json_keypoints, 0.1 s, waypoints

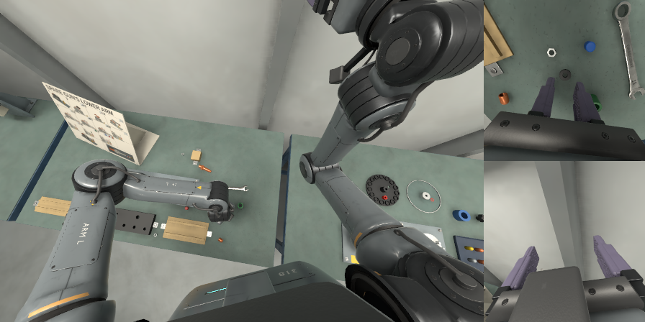R 538 -240 669, 99 0 -14, 0 -100 0, 94. L 236 60 41, 0 0 -100, 63 -78 0, 33. Base. Camera 211 -11 822, 30 -7 -95, -21 -98 0
{"right": {"points": [419.5, -240.2, 685.5, 538.3, -183.3, 668.4, 538.2, -297.3, 668.6]}, "left": {"points": [235.9, 60.5, 161.3, 252.7, 39.9, 41.3, 219.4, 81.0, 41.3]}, "base": [0.0, 0.0, 0.000]}

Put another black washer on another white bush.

{"right": {"points": [419.6, -240.2, 686.2, 538.3, -183.3, 668.4, 538.3, -297.3, 668.7]}, "left": {"points": [239.8, 63.8, 154.4, 256.6, 43.1, 34.4, 223.3, 84.2, 34.4]}, "base": [-0.4, -0.1, 0.000]}
